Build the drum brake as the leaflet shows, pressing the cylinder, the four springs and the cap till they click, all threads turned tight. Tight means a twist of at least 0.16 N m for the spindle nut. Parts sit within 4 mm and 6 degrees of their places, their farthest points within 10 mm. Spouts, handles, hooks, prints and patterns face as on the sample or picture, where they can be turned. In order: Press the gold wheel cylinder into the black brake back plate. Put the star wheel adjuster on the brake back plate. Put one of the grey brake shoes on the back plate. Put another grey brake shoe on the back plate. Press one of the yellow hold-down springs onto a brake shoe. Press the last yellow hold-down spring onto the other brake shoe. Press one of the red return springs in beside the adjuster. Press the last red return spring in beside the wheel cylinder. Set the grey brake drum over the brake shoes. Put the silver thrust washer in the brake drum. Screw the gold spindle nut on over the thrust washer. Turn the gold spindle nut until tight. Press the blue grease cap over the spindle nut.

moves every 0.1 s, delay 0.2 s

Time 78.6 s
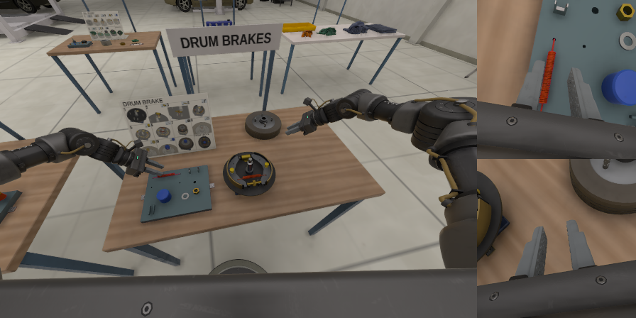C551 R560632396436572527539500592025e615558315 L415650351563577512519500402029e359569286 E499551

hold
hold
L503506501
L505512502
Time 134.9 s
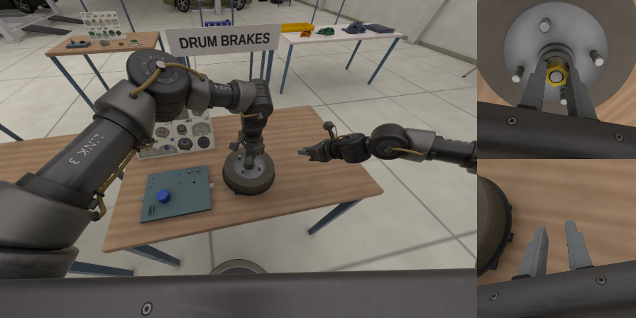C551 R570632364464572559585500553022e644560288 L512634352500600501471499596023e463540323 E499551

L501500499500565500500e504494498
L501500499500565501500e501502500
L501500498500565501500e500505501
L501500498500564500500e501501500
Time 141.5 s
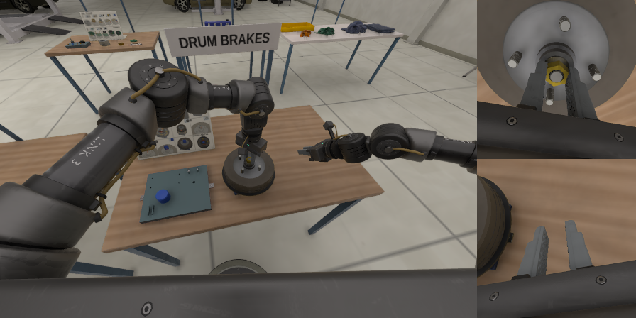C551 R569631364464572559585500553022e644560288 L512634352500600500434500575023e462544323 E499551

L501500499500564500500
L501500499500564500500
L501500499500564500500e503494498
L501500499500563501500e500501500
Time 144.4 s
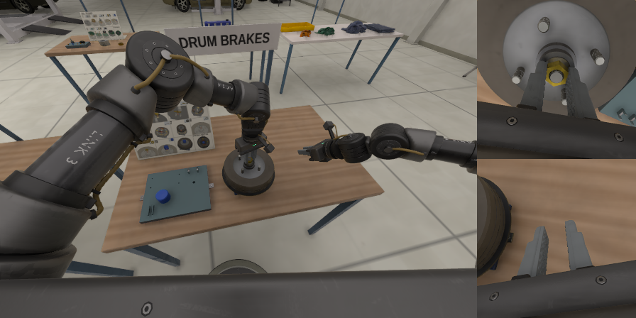C551 R569631364464572559585500553022e644560288 L512634352500600500411500454023e466535321 E499551

hold
hold
L499500501500499500500
L500500501500486500500
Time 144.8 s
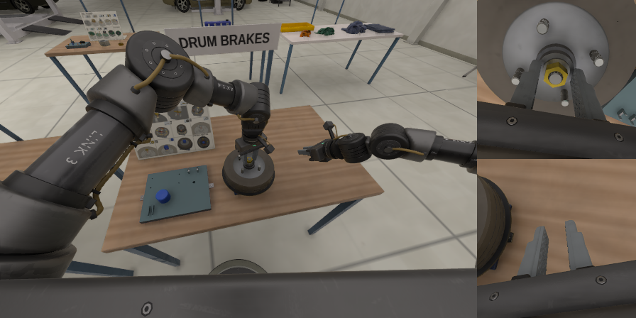C551 R569631364464572559585500553022e644560288 L513634352500600501411500454036e465534321 E499551

L500500501500463500500
L500500500500446500500
L499500499500439500500
L499500500500437499500
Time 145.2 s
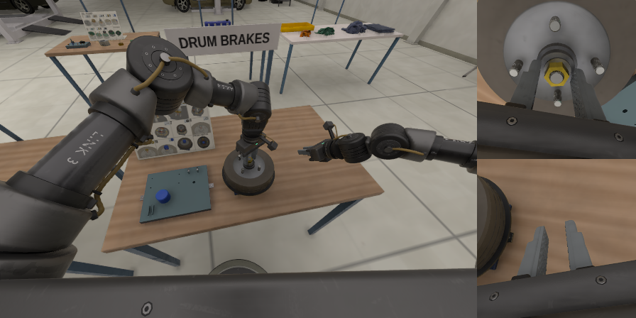C551 R569631364464572559585500553022e644560288 L513634352500600500431500428036e465536321 E499551

L499500500500437500500
L500500500500437500500
L500500500500437500500e497509502
L500500500500437500500e498502501
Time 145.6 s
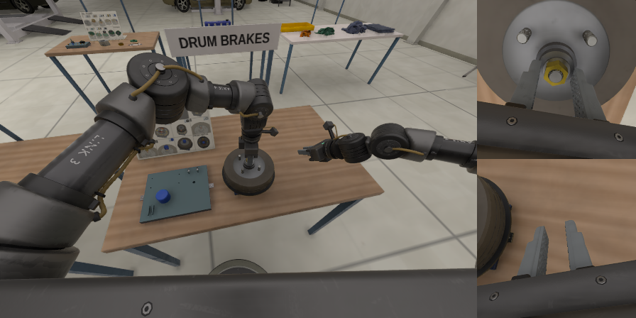C551 R569631364464572559585500553022e644560288 L513634352500600500520500402036e462544323 E499551

L500500499500438500500e500499500
L500500499500437500500e500500500
L500500500500436500500e500500500
L500500500500437500500e500500500
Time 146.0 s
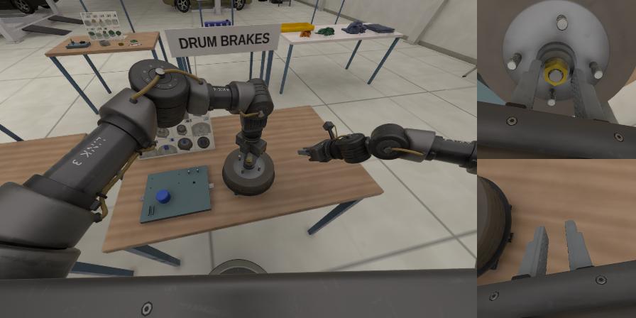C551 R569632364464572559585500553022e644560288 L513634352500600500582500443036e462545324 E499551

L500500500500438500500e500501500
L500499500500437500500e500500500
L499499500500436500500e500500500
L500499500500436500500e500499500
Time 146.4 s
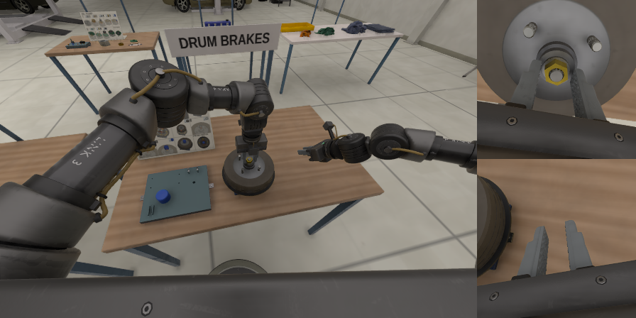C551 R569632364464572559585500553022e644560288 L512634352500600500593500537036e462545324 E499551

L500500500500437500500e500500500
L500500500500437500500e500499500
L500500500500438500500e500499500
L500500499500438500500e500500500
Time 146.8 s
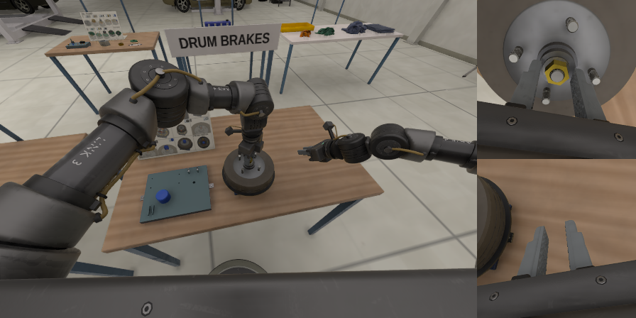C551 R569632364464572559585500553022e644560288 L512634352500600500531500595036e462545324 E499551

L500500499500437500500e500501500
L499500500500437500500e500500500
L499500500500437500500e499497500
L500500500500450499500
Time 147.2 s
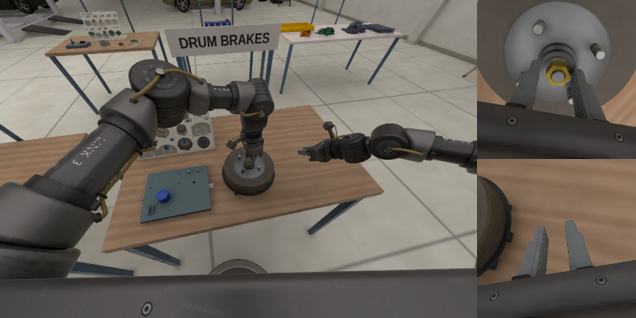C551 R569632364464572559585500553022e644560288 L512634352500600500447500585036e462545324 E499551

L500500500500472500500
hold
hold
hold
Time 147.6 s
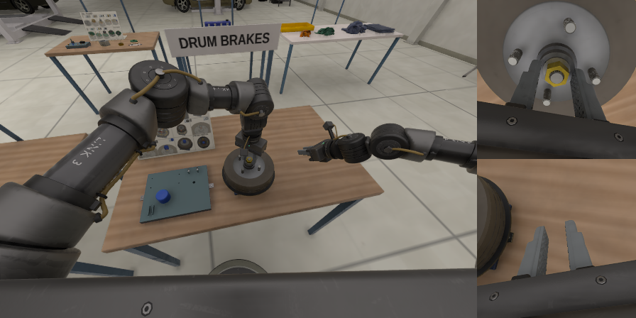C551 R569632364464572559585500553022e644560288 L512634352500600500415500553036e462546324 E499551

L500500499500501500464
hold
hold
hold
hold
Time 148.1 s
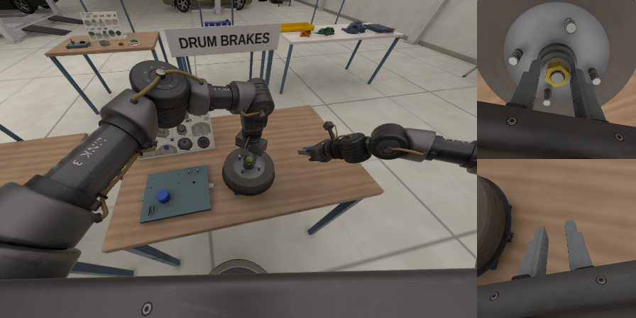C551 R569632364464572559585500553022e644560288 L512634352500600500415500553029e462546324 E499551

hold
L501499500500512499500e501493499
L501499500500532499500
L501499500500549500500
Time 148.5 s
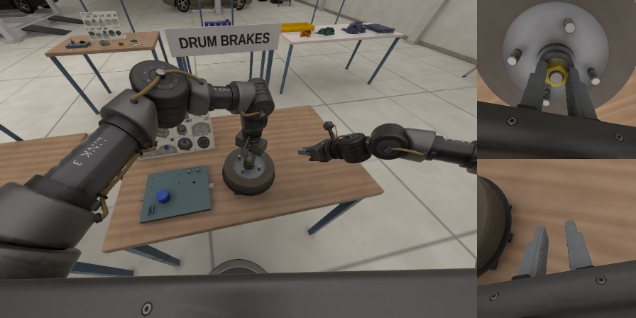C551 R570632364464572559585500553022e644560288 L512634352499600500418499557023e462545323 E499551

L501500499500556500500
L501500499500557500500
L501500499500557500500
L501500499500557500500
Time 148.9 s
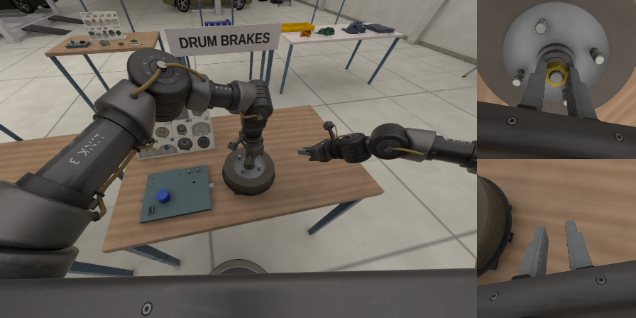C551 R570631364464572559585500553022e644560288 L512634352500600501476499597023e464540322 E499551

L501500499500557500500e502496499
L501500499500557500500e501500500
L501500498500557501500e500501500
L501500498500557501500e501502500
